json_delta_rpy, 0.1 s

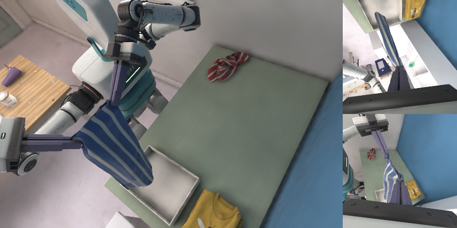R 366 -362 553, 49 59 -64, 84 -51 17, 3. L 367 -209 549, 22 -84 -50, 96 8 28, 3. Base. Camera 770 -321 1004, -43 30 -85, 80 57 -20

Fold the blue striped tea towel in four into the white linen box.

{"right": {"position": {"x": -1.9, "y": -4.7, "z": -0.5}, "rotation": {"roll": 0.1, "pitch": -0.4, "yaw": -0.6}, "grip": 0.00}, "left": {"position": {"x": -2.0, "y": -5.0, "z": -0.7}, "grip": 0.04}}
